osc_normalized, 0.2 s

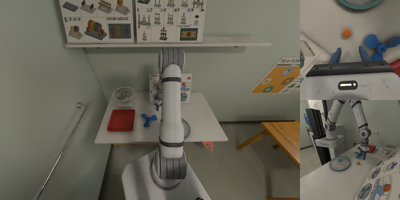R 509 -207 74, 0 -1 -100, -50 87 0, 56. Base. Head -24 46. Camera -2 117 789, 64 -28 -72, -41 -91 0

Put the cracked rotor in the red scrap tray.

[0.192, 0.180, 0.117, -0.002, -0.002, 0.012, -0.02, 0.000, 0.000, 0.000, 0.000, 0.000]
